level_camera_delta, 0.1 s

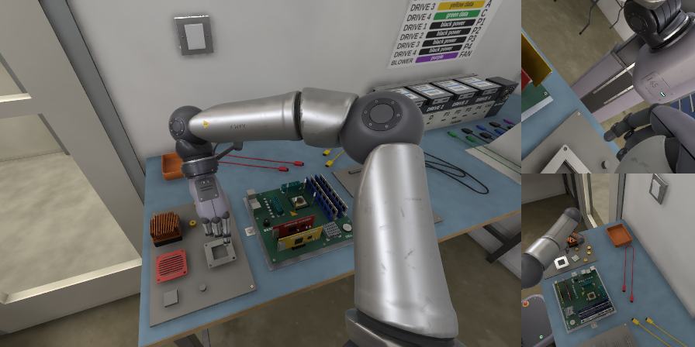R -77 386 270, 0 100 0, 35 0 -94, 41, tips 13 1 105, 13 72 106, 5 37 63, -9 34 56. Base. Head -30 42. Camera 476, 0 67 74, 100 0 0

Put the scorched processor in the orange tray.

R509496507500473500486t500511500i500489500m500500500r500500500 B500500500 E499500
